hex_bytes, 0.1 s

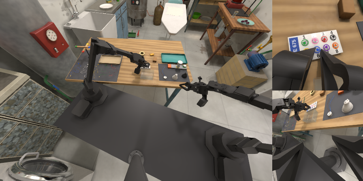R 324 511 350, -53 65 55, 85 43 31, 66. L 76 661 695, 24 85 47, 88 1 -47, 12. Camera 691, 0 85 52, 100 0 0

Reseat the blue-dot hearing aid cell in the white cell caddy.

800800800800800800000801804803800800800E97
